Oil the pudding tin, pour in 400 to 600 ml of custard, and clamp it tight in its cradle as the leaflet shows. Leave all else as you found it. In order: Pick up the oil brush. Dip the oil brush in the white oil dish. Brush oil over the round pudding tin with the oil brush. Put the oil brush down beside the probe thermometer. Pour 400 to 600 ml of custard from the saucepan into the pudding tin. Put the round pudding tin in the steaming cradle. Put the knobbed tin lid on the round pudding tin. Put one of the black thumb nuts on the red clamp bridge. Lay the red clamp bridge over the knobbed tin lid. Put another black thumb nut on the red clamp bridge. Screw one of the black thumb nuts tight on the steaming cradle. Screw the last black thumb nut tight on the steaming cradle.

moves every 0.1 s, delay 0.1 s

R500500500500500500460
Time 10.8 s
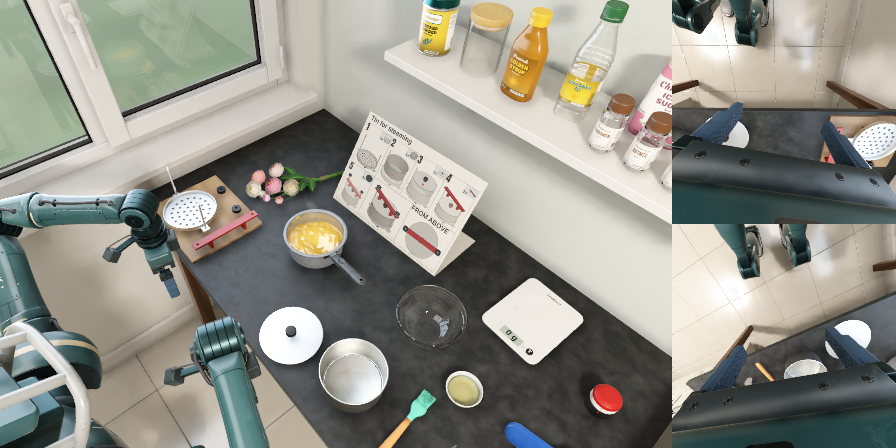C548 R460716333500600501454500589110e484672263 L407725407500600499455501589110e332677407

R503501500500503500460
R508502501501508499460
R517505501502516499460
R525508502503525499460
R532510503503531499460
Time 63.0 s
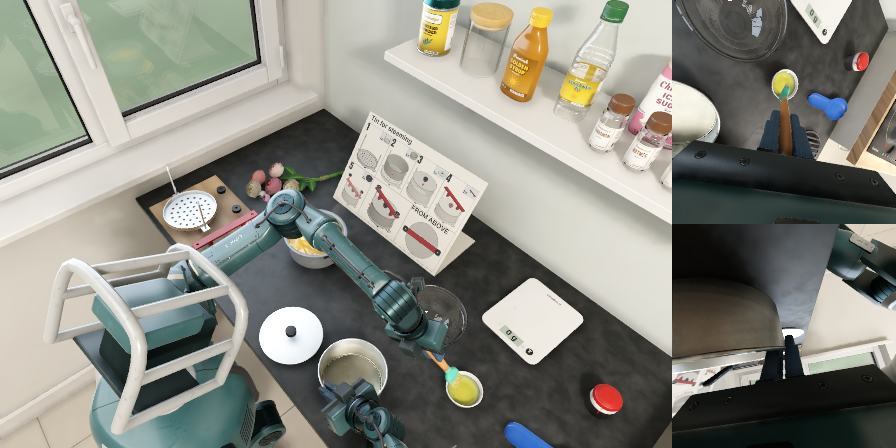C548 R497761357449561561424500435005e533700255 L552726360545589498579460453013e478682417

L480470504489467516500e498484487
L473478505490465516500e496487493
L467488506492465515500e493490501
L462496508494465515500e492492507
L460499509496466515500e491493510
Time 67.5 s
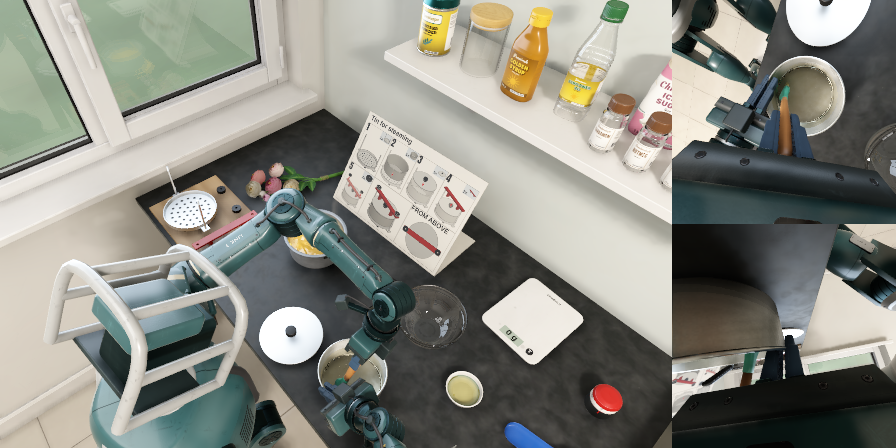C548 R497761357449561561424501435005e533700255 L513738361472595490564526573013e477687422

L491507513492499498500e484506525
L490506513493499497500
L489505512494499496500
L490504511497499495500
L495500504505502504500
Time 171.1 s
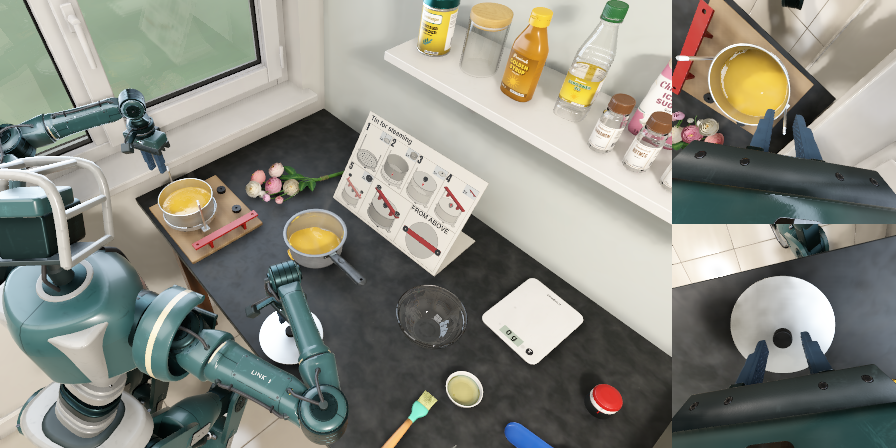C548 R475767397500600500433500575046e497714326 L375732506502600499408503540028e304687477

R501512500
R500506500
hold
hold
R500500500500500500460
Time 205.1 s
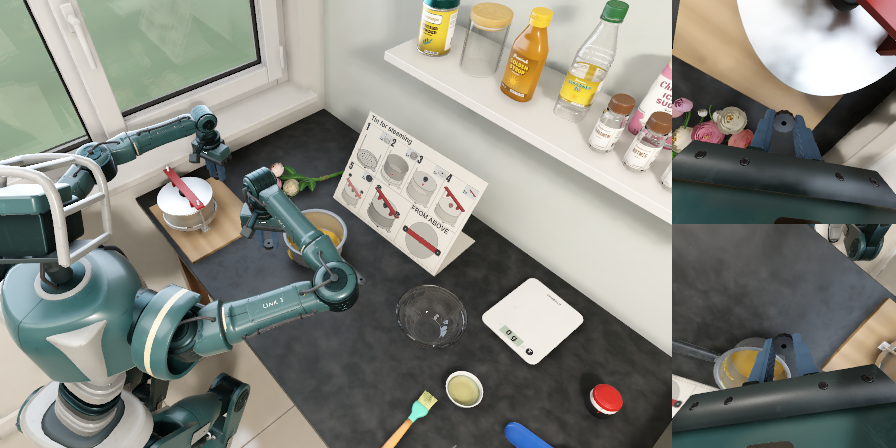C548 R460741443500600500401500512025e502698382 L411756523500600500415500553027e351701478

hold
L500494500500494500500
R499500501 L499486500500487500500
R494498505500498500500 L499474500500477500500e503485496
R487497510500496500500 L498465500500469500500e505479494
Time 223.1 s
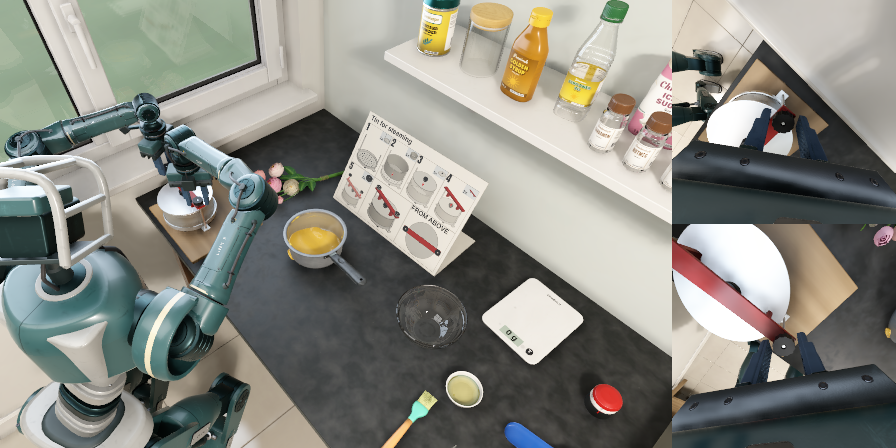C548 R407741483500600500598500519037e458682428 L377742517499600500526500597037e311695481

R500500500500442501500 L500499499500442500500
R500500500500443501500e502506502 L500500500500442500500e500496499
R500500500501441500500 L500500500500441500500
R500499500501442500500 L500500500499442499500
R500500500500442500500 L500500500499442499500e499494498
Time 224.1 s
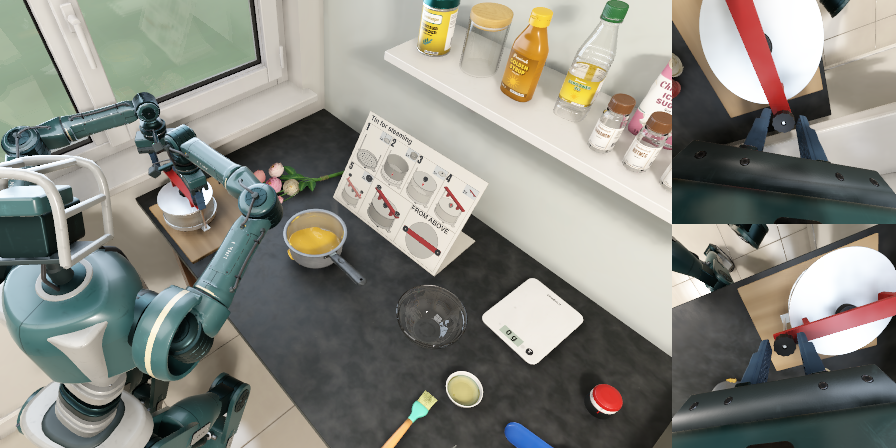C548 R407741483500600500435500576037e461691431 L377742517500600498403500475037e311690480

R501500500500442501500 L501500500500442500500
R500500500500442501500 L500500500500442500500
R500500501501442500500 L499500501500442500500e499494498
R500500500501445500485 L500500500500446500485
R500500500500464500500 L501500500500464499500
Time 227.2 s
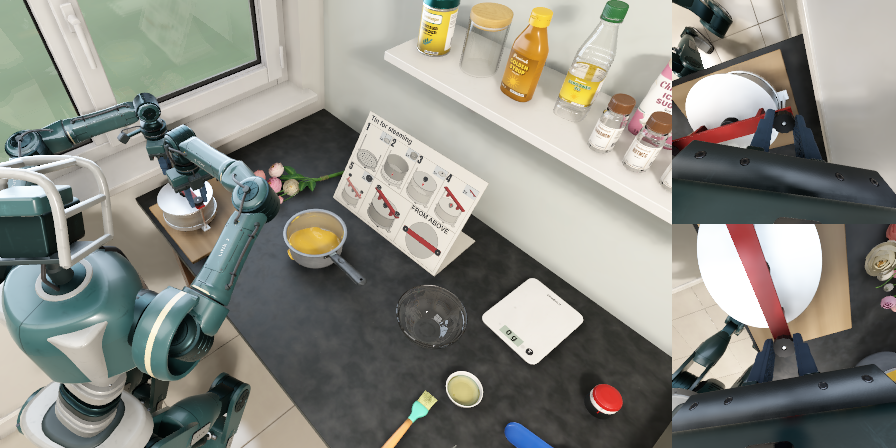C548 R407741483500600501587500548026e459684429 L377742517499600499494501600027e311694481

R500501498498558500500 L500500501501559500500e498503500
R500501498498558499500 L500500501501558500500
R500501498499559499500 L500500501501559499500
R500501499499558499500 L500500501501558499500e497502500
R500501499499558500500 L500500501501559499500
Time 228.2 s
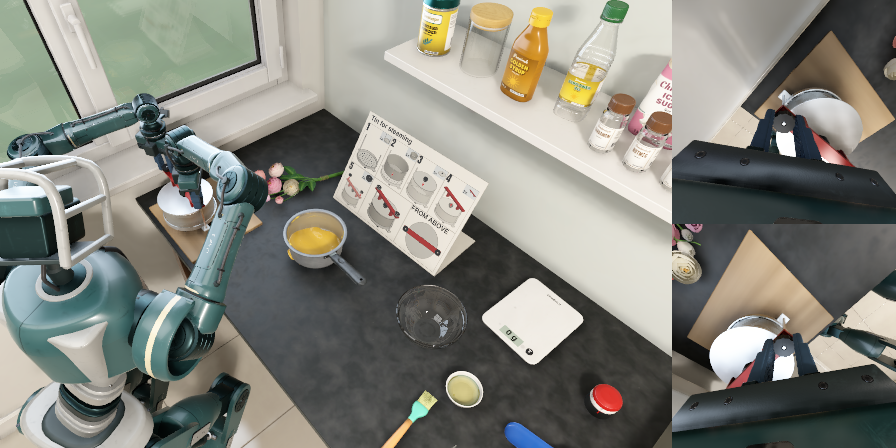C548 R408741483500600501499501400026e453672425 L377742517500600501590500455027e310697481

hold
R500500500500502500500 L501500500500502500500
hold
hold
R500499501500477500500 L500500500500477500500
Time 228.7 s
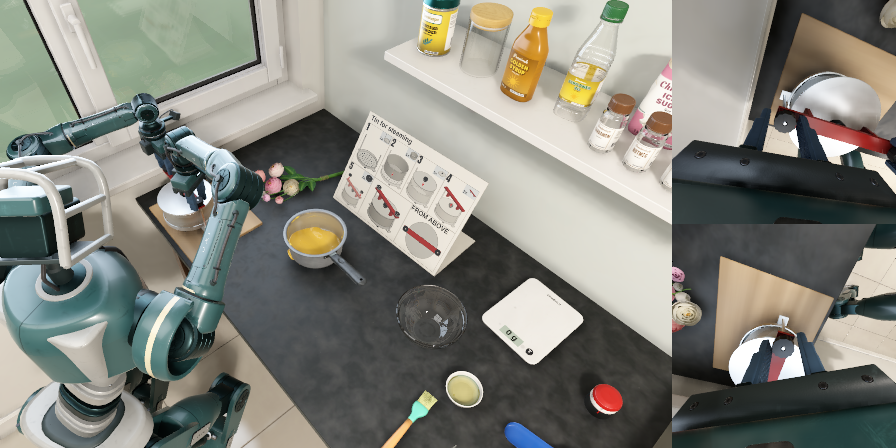C548 R407742483500600500468500405036e452670424 L377742517501600501572500430037e310698482

R500499500500454500500 L500500500500454500500
R500500500500442501500 L500500500500442500500e500496499
R500500500500442501500 L501500500500442499500
R500500501500442500500 L500499500500442499500
R500500500501441500500 L500500500499441500500e501495499
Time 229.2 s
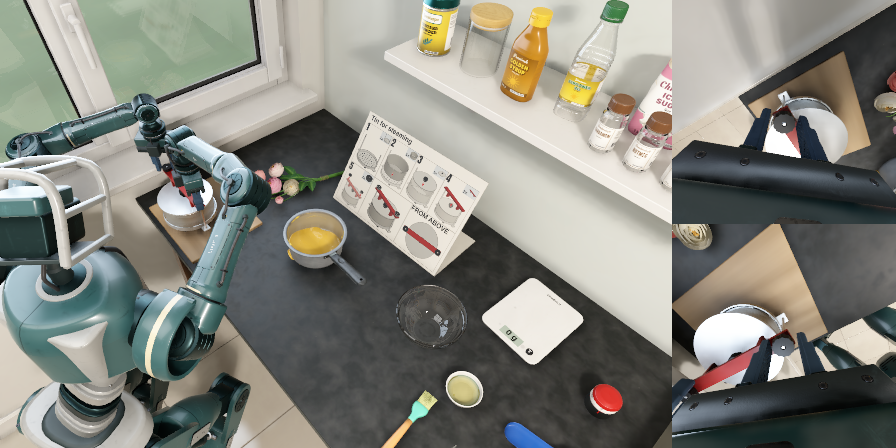C548 R407742483500600500549500413036e455676426 L377742517501600502600499506037e310697481

R500500500501442501500 L500501500499442500500
R501500500500442501500 L500500500499442500500
R500500500500441500500 L500500500500441500500e501496499
R499500500500441500500 L500500500500441500500
R500500500500442500500e502507502 L500499499500442500500
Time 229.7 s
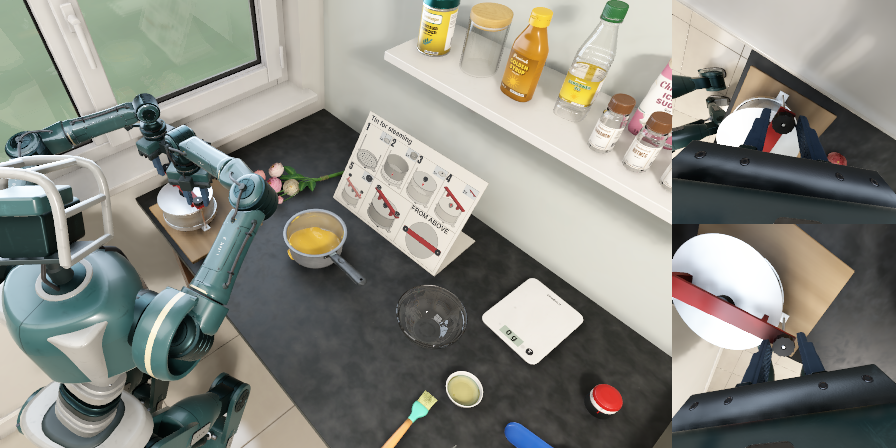C548 R407742483500600500600500498036e458682428 L377742517499600501546500589037e311695481

R500500500500442501500 L499500500499441500500
R500500500500442501500 L500500500499441499500e501494499
R500501500500441501500 L500500500500442500500
R501500500501441500500 L500499500500442500500
R500500500501441501500 L500500500499441500500
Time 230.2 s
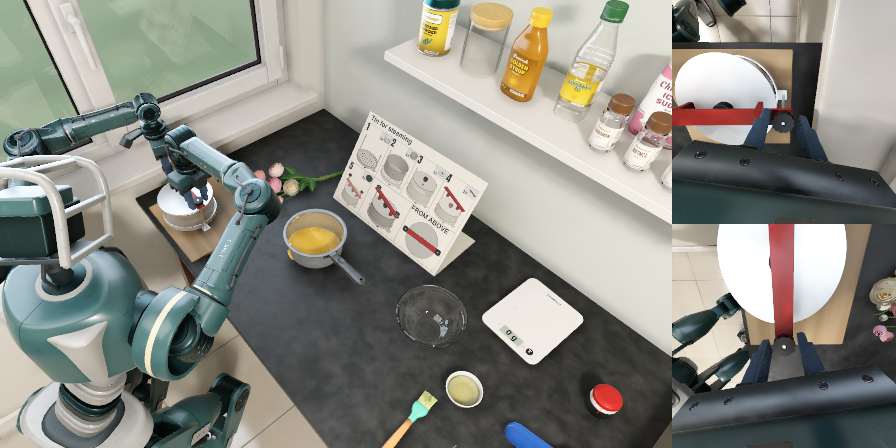C548 R407742483500600499552501585036e460686429 L377742517499600500446499584037e311693481

R500500500500442501500 L500501500499442499500e500495499
R500500500500441500500 L500501499500441500500
R499500500500442500500e500504501 L500499499500442500500
R499500500500442500500 L500500500500443500500
R500500500500442501500 L501500501500443499500e499494498
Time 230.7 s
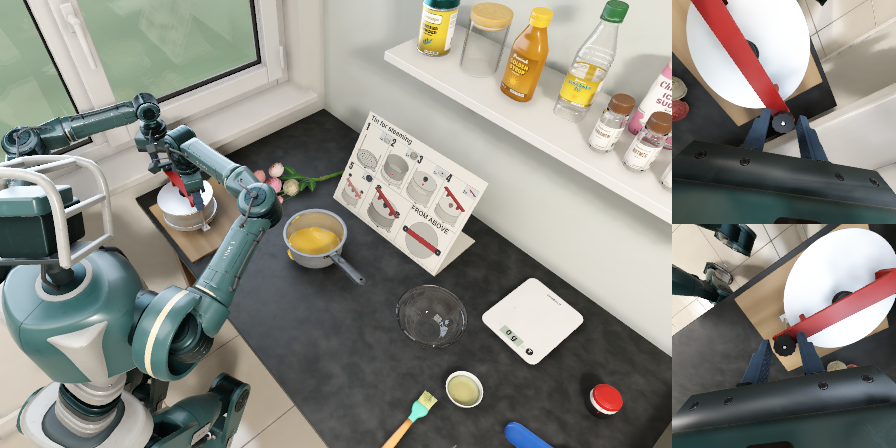C548 R407742483500600500453500588036e461691430 L376742517500600499400500496037e311691480

R500500500500442501500 L501500500499442499500
R501500500501442500500 L500499499499441500500
R500500500501441500500 L500500500499441500500e500494498
R500500500500442500500 L500500500500442500500
R500500500500446500485 L500500500500446500485
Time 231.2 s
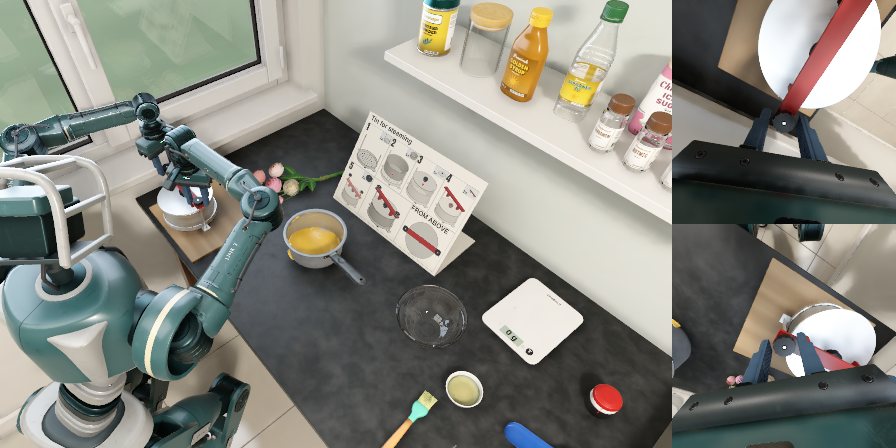C548 R408742483500600500400500504036e461694431 L377742517501600499453500412037e311688479

R500500500500465500500 L500500500500465500500
R500500500500486500500 L500500501500486500500
R500500500
hold
R500500500500500500494 L501500500500500500493
L501500500500500500504
hold
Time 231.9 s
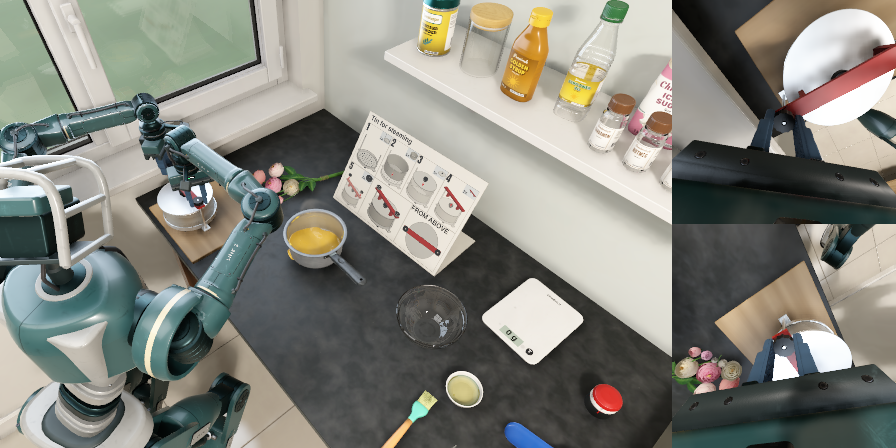C548 R408742483500600500407500463026e461696432 L377742517501600499493500400027e311687479

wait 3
R500500500500523500500 L501500500500523500500e501500500
R500500500500546500500e500492498 L500500500500546500500
R500500500500558500500 L500500500501558500500
R500500500499558500500 L500500500501559500500
R500500500499558499500 L500500500501558500500e500506502
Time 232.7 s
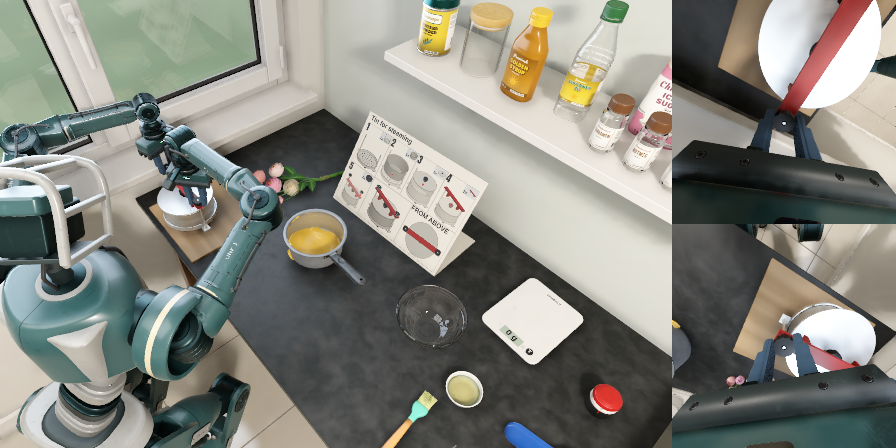C548 R407742483500600500403500524026e461693431 L377742517500600499436500423027e311688479

R500500500499558499500 L500500500500558500500
R501500500500558499500 L500500500500558500500e501503501
R501500500500559499500 L500500500500559500500
R501501500499558499500 L499500500500558500500
R501501500499558499500 L499500500501558500500e499504501
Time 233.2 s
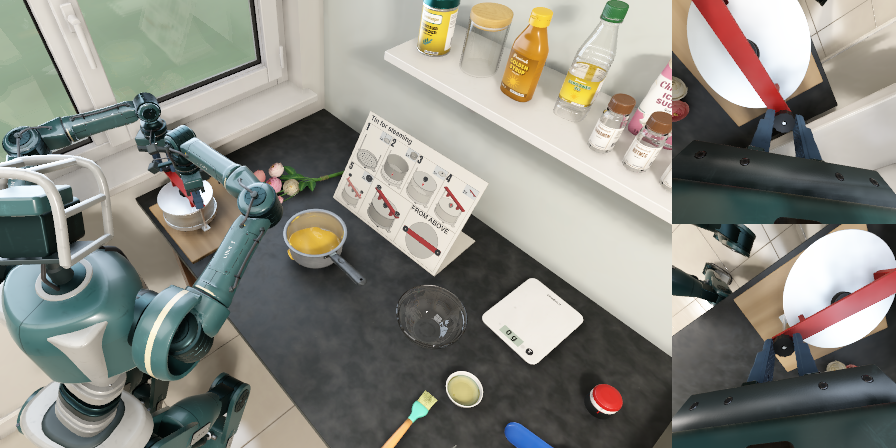C548 R407742483500600500471500596026e461690430 L377742517499600499401500516027e312691480

R501501499499559499500 L499500500501559500500
R501501499499559499500 L499500500500559500500
R501501499499558500500 L499500500500557500500e499504501
R501501499499558500500 L498500500500558500500
R501501499499558500500e497488497 L498500500501558500500e499501500
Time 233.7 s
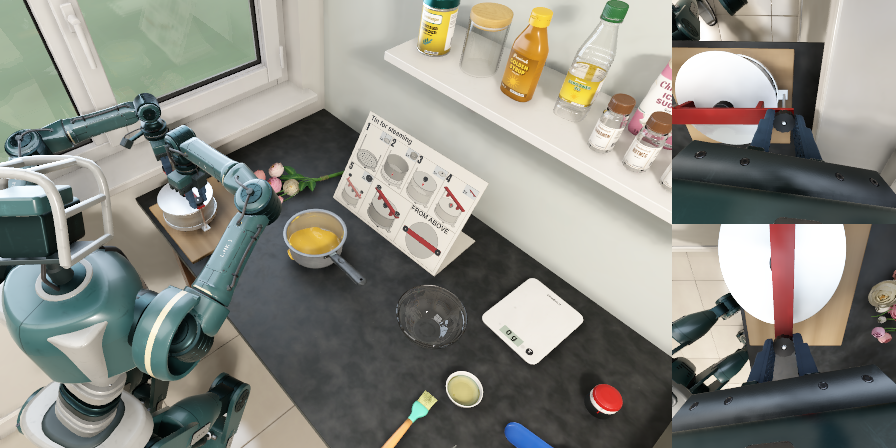C548 R407742483500600500569500573026e460687429 L377742517499600500464500593027e311694481

R500501499499558499500 L498500501501558501500
R500501499499558499500 L498500501501557501500
R500501499499558499500 L499500501501557501500e500503501
R500501499499558499500 L499500501501558500500
R500501499499558499500 L499500501501559500500
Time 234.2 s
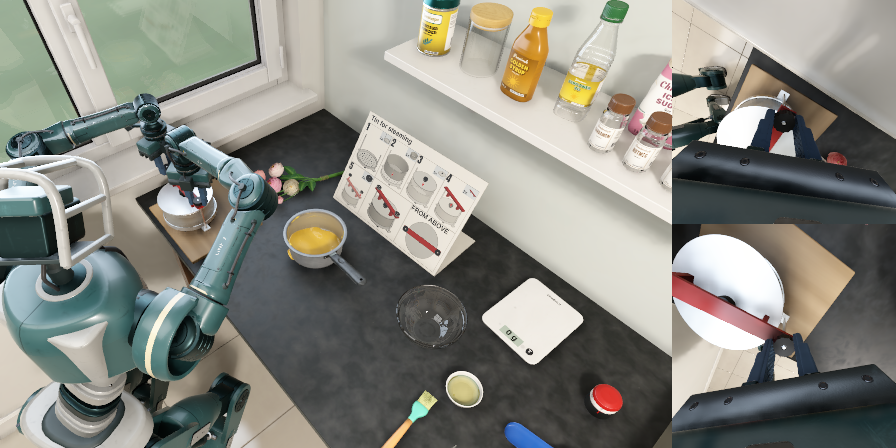C548 R407742483500600501597501477026e458681428 L377742517499600500562500578027e311695481

R500501499499558499500 L499500502501558500500e498502500
R500501499499559499500 L499500502501558500500
R500501499499558500500 L499500502501557500500
R500501499499558500500 L499500502501558499500e497502500
R500501499499558499500 L500500502501558499500
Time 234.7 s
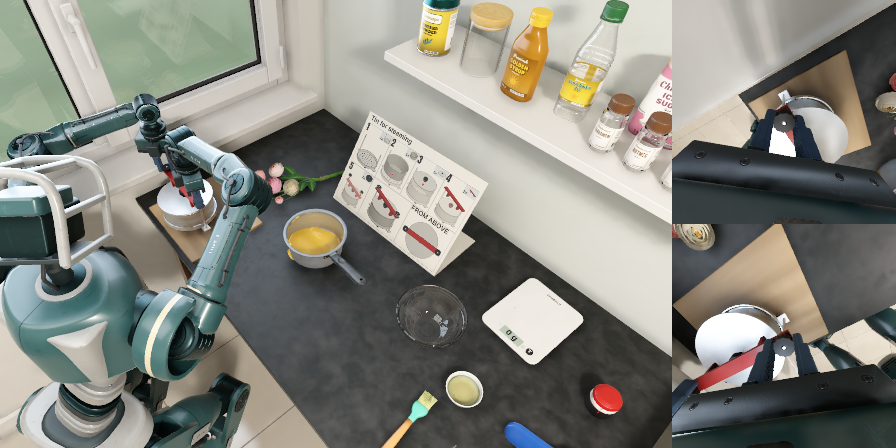C548 R407742483500600501530501405026e456676426 L377742517500600500599500486027e311697482

R500502499499555499500 L500500502501555499500
R500501499499535500500 L500500502501535499500
hold
R500501499499502500500
hold
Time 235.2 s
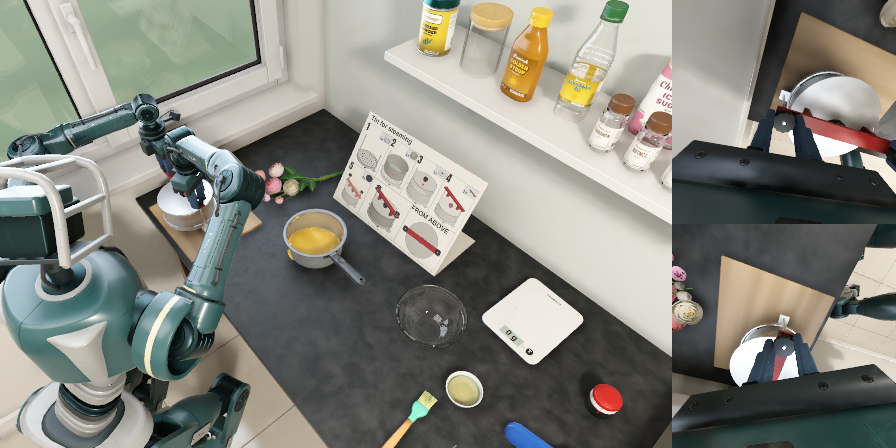C548 R407742483500600501468501405026e453671425 L377742517501600500572500430027e310699482

L500500500500500500500
hold
hold
hold
R500501499499500500510 L500500500500500500510
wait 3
R500500501
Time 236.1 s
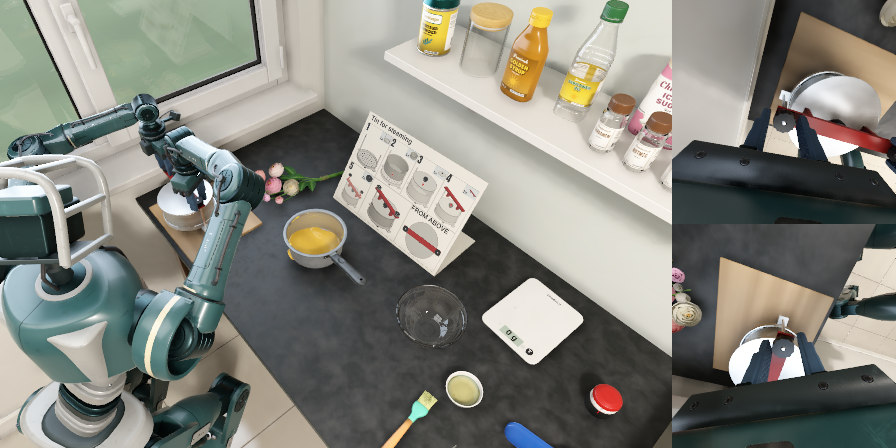C548 R408742483500600500468500405036e452671425 L377742517501600500571500430037e310699482

hold
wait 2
R500500500500476501500 L500500501500476500500
R500500500500453501500 L500500501500453500500
R500500500501443500500 L500501501500443500500e499497499
R500500500501442500500 L500500500500442500500
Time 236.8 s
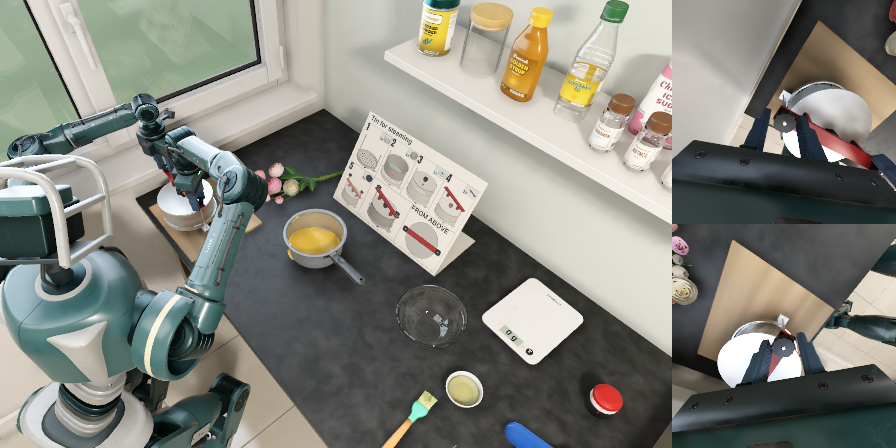C548 R408742483500600500500500400036e454674426 L377742517501600501590500456037e310699482

R500500500500442500500 L500500500500442500500
R500500500500442501500 L500500500500442500500e500496499
R500500500500441501500 L500500500500441500500
R500500500500442500500 L500499500500442500500
R500500500501441500500 L500500500499441500500e501497499
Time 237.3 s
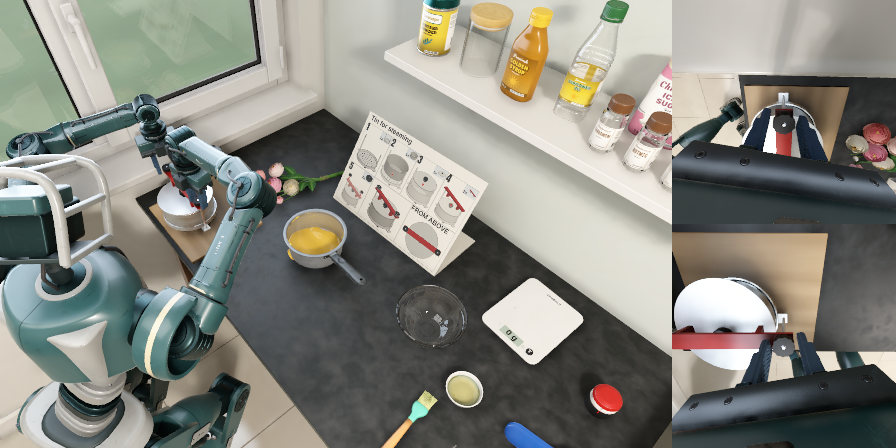C548 R408742483500600500586500449036e458680428 L377742517499600501583500555037e310697481

R500500500500442501500e503507502 L499501500499442499500
R500500500500442501500 L500500500500442500500
R499500500500441500500 L500500500500441500500
R500500500501442500500 L500500500500442500500e501496499
R500499500501442501500 L500500500500442500500
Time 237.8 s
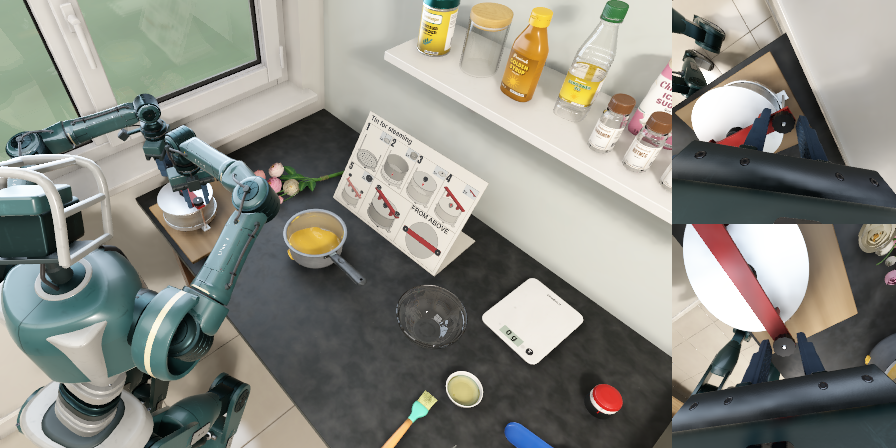C548 R407742483500600500587500549036e459685429 L377743517499600500494500600037e311695481

R500500500500442501500 L500499500499442500500
R500500500500442500500 L500500500499442499500e499496499
R500501500500442500500 L500500500500441499500
R500500500500441500500 L500500499500441500500
R500500500500441500500e501505501 L501500499499441500500e500496499
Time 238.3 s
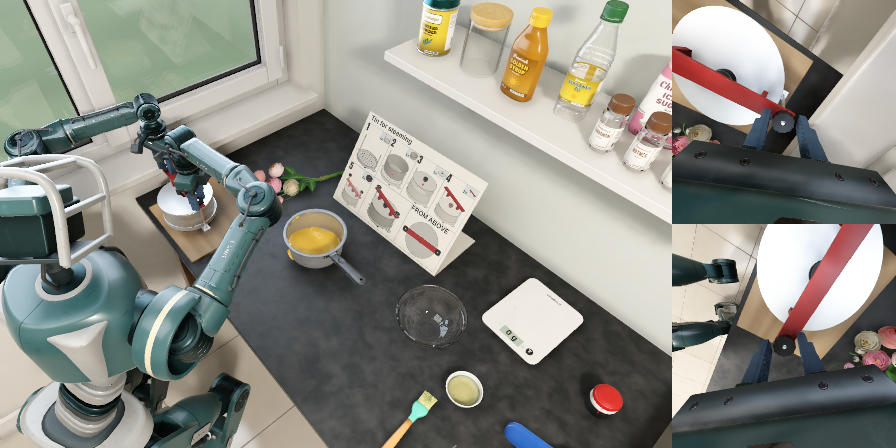C548 R407742483500600500502500600036e461690430 L376742517499600499411500545037e311693481

R500500500500441501500 L500500500499442500500
R500500500500442501500 L500499500500442500500
R500500500500442500500 L500500500500441500500e499494498
R500500500501441500500 L500500500500441500500
R500500500501441500500 L500500500500441499500
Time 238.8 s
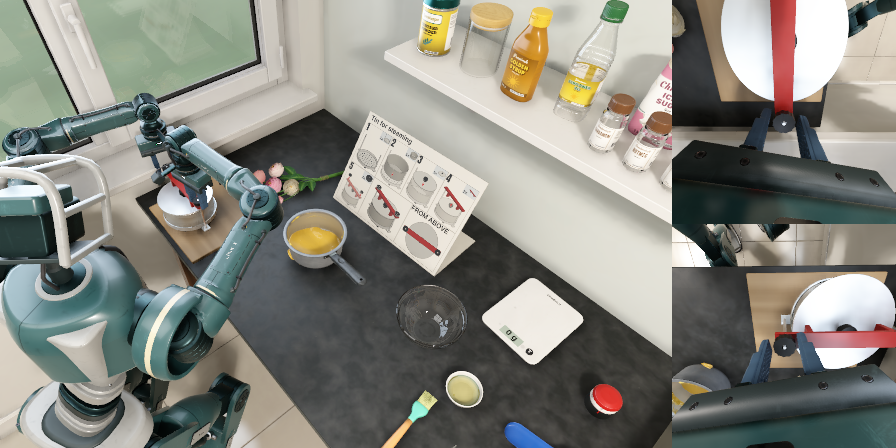C548 R408742483500600500415500553036e461693431 L377742517500600499416499446037e311691480

R500500500500442501500 L501500500500442499500e498495498
R500500500500446500485 L500500501499446500485
R500500500500464500500 L500499500499465500500
R500500500500485500500 L500501500500485500500
hold
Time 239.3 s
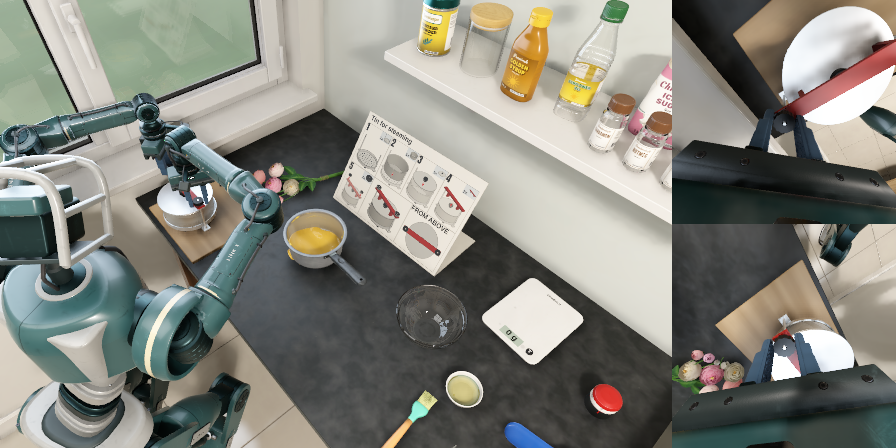C548 R408742483500600500407500464027e461696432 L377742517501600499492499400027e311689480

hold
R500500500500500500493 L500500501500501500494
R500500500500500500504
hold
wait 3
R500500500500524500500e500495499 L500500500500523500500
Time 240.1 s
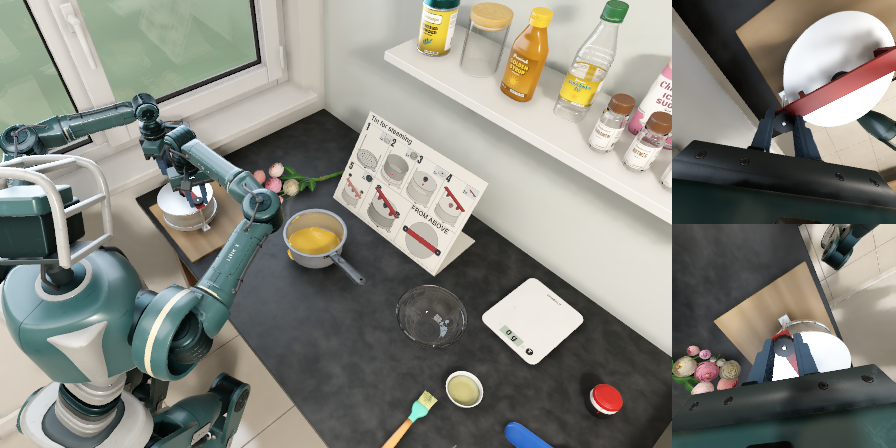C548 R408742483500600500408500461027e461696432 L377742517501600500494500400026e311689480

R500501500500547500500 L500500500500546500500
R500501500499557499500 L500500500501557500500e500503501
R500501500499558499500 L500500500501558500500
R500501500499559499500 L500500500501559500500
R501501500500558499500 L499501500500559500500e500504501
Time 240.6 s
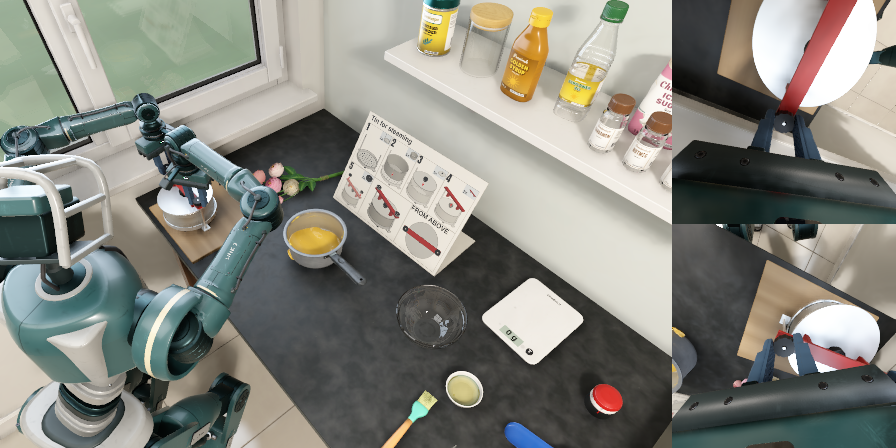C548 R407742483500600500406500533027e461694431 L377742517501600499429500429026e311691480

R501501500500558499500 L499501500500558500500
R501501500499559499500 L499501501501558500500
R501501500499559499500e498491498 L499501501501559500500
R501501500499559499500 L499501501501559500500
R501501499499559499500 L499501501501558500500e499501500
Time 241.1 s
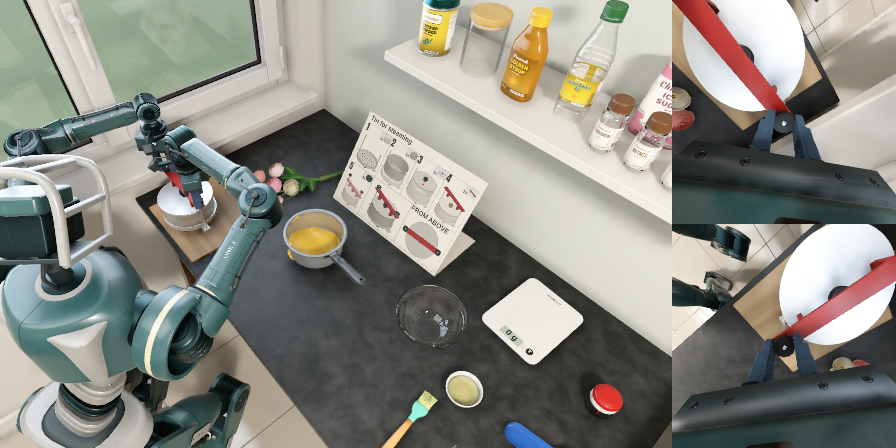C548 R407742483500600500481500598027e461691430 L377742517500600499403500526026e311693481

R501501499499558499500 L499501501501558500500
R501501499499558500500 L499501501501559500500
R501501499499558500500 L499501501501558500500
R501501499499560500500 L499501501501559500500e498502500
R501501499498558500500 L499501501501558500500
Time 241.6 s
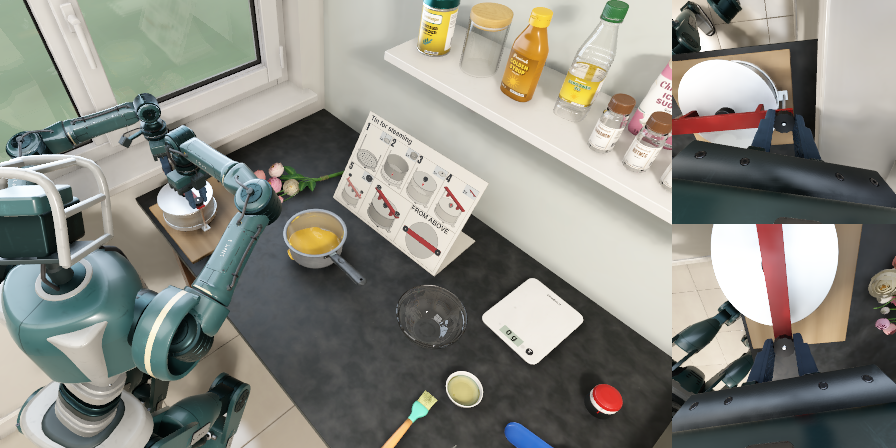C548 R407742483500600501576500566027e460686429 L377742517499600499474500597026e311695481

R501501498498558500500 L499501501501558500500
R500501498499558500500e496488497 L499501501501558500500e498503500
R500501498499560499500 L499501501501559500500
R500501498499558499500 L499501501502558500500
R500502498499558500500 L500501501502558500500e497503500
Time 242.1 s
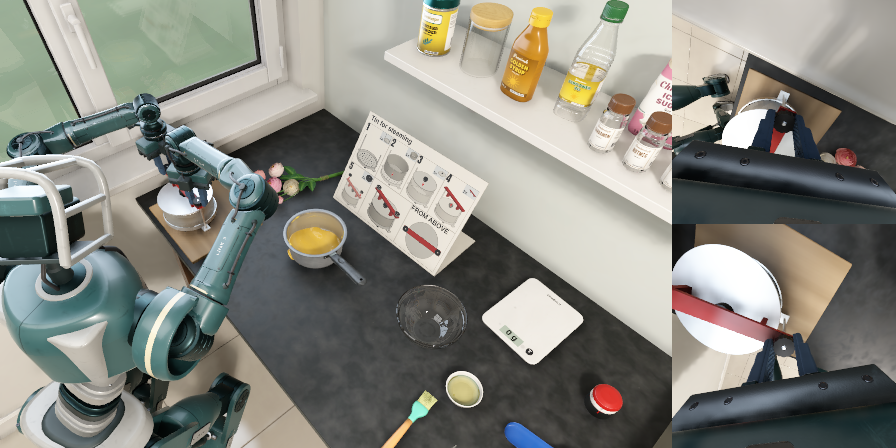C548 R407742483500600501595501467027e458681428 L377742517499600500570501571026e311697481

R500502498499557500500 L500501501501557500500
R500500500500498500500 L500500500500498500500
hold
hold
hold
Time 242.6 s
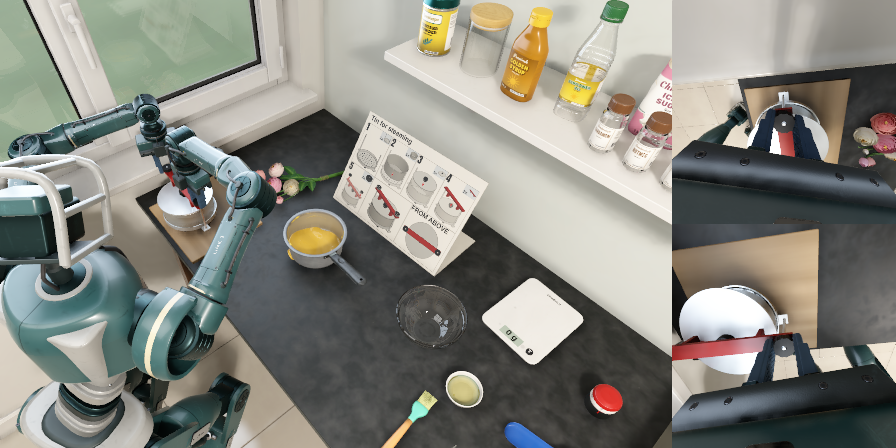C548 R408742483500600501574501433026e458679427 L377742517499600501593500538026e311698482

hold
R500500500500513500492 L500500500500514500492
R500500500500528500500 L500500500500528500500
R500500500500537500500 L500500500500536500500e500500500
R500500500500538499500 L500500500500537500500
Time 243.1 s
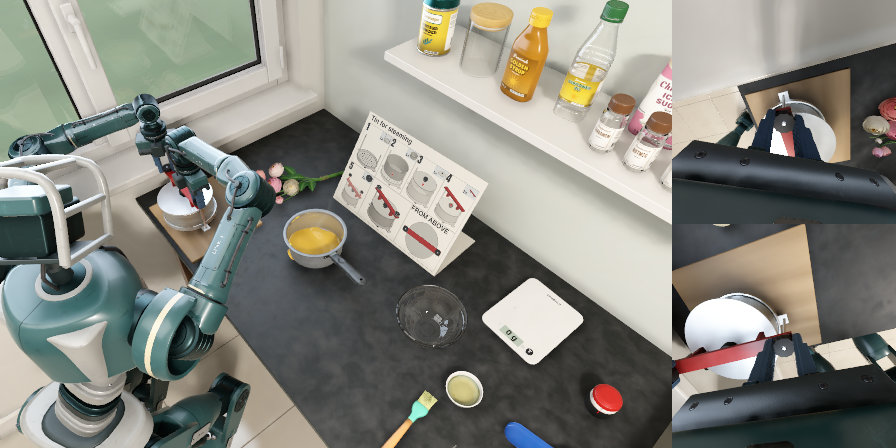C548 R408742483500600501556501417025e457678427 L377742517500600501599500515025e311699482

R500500500500538499500 L500500500500538500500
R501500501500538499500 L499500499500538500500
R501500501500539500500 L499500499500538500500e499500500
R501500502500540500500 L499500499500539500500
R501500502500539499493 L499500499500539500500
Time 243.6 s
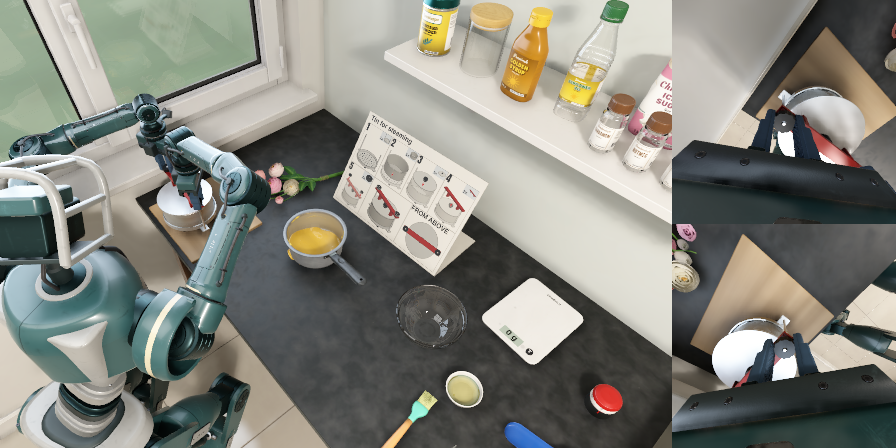C548 R407742482500600501495501400027e455675426 L377742517500600501588500453026e311699482

R500500503501537499500 L499500499500537500500
R501500504501525499500 L500500498500525500493
hold
R501500504 L502500498500504500500
hold
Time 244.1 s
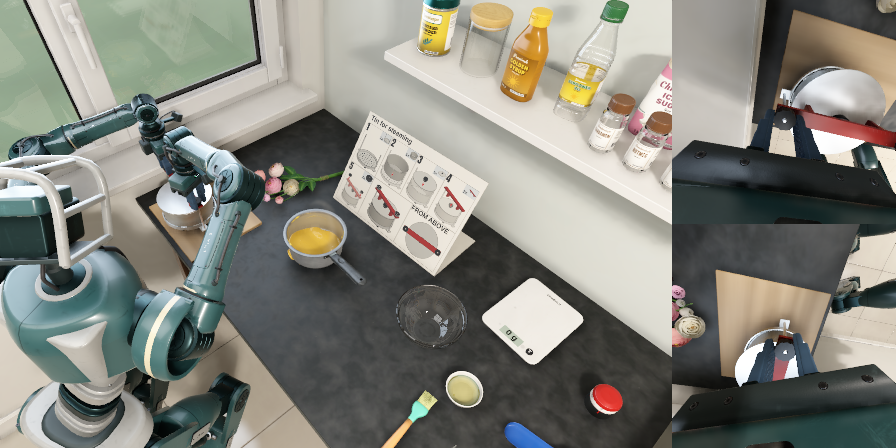C548 R408742482502600500456500410026e452672425 L376743517500600501563500422027e310700482

hold
hold
R500500504501500501516 L503500498499501500515
hold
hold
hold
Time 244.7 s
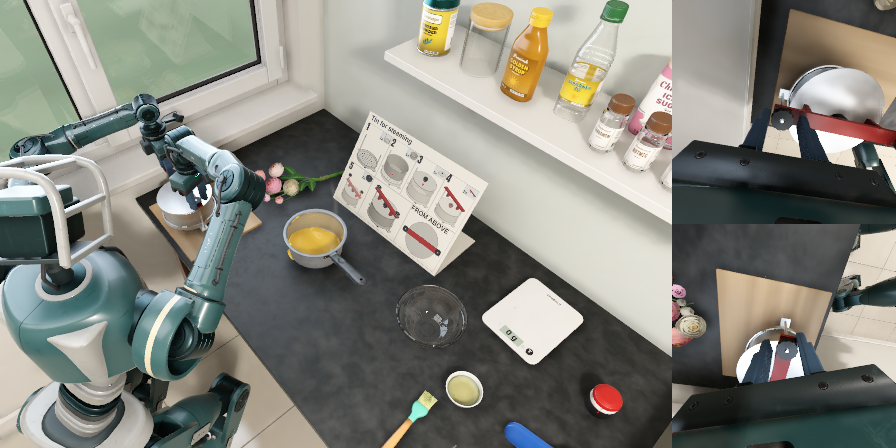C548 R408742483501600500455500411039e453672425 L377743517500600500562500421042e311700482

hold
L500500500
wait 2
R500500500500488500500 L500500500500488500500
R500500500500476500500 L500500500500476500500e499496499
R500500500500470500500 L500500500500470500500
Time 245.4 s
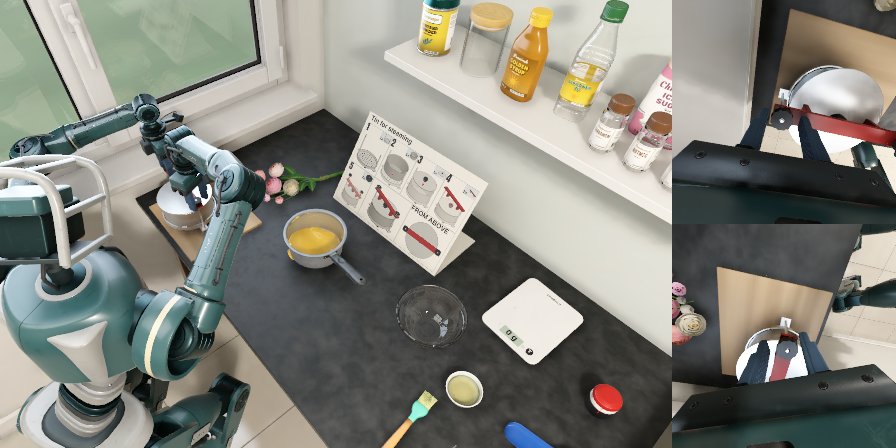C548 R407742483501600500461501408042e453672425 L377742517500600500566500425042e311700482

R499500499501470500500 L499500500500470500500
R499500499501469500500 L499500500500469500500
R499500500500469500500 L500500500500470500500
R500500500500469500500 L500500500500469500500
R500500500500470500500e503504501 L500500500500469500500e500496499
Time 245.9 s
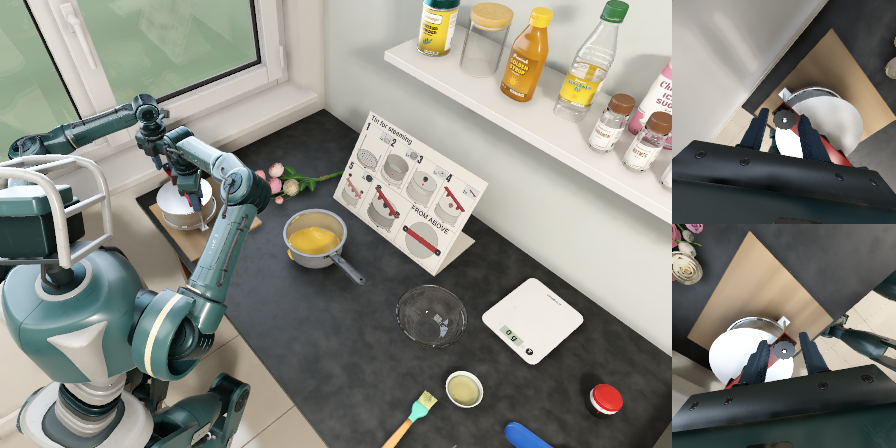C548 R407742483501600501514501401042e455676426 L377743517500600501595500469042e310699482

R500500499500470500500 L500500500500470500500
R500500499500470501500 L500499500500470500500
R500500500500470501500 L500501500499470500500
R500500500500470500500 L500500500500470500500
R499500500500470500500 L500500500500470500500e499497499
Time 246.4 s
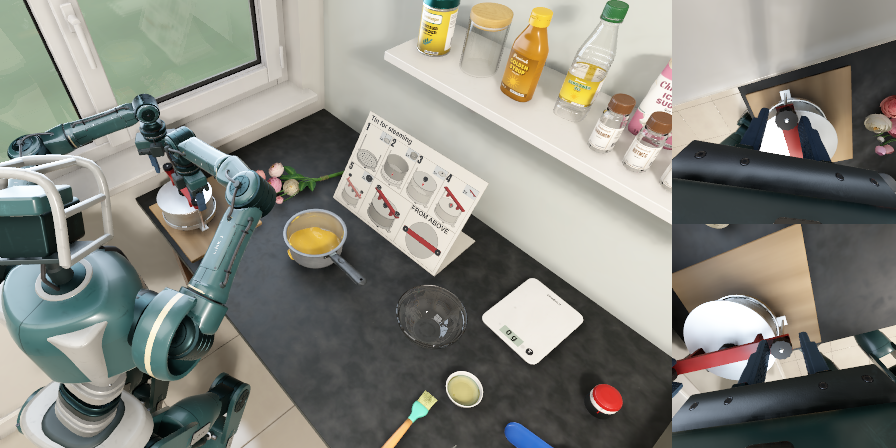C548 R407742483499600501563501423042e458679427 L377742517500600501597500523042e311698482

R500500500500470500500 L500500500500470500500
R500500500500470500500 L500500500500470500500
R500500500500472500500 L500500500500472500500
R500500500500481500500 L500500500500481500500
L500500500
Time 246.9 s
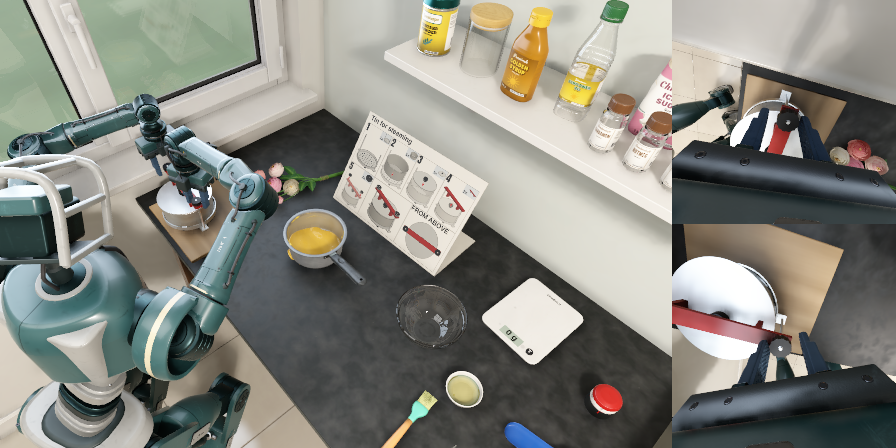C548 R407742483499600501594501466042e459682428 L377743517499600501572500570042e311698482

hold
hold
R498500500500500500495 L501500502500500500494
R496500501 L501499504
R496500501500500500493 L501500504500500500493
